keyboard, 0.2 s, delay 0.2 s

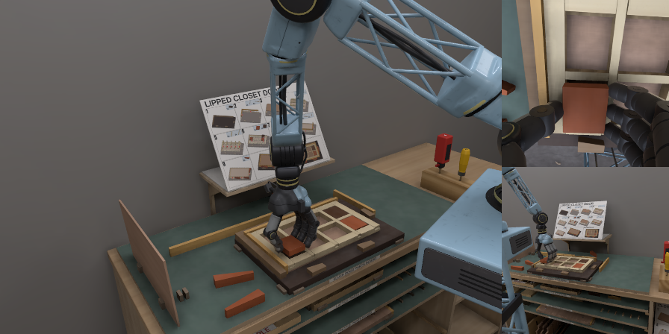R 83 667 993, 3 100 -1, 85 -2 53, 53, tips 0 -39 175, 30 37 178, 0 37 178, -30 37 178. Base. Camera 1610, -2 40 92, 100 5 0

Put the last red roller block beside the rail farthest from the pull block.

> x15
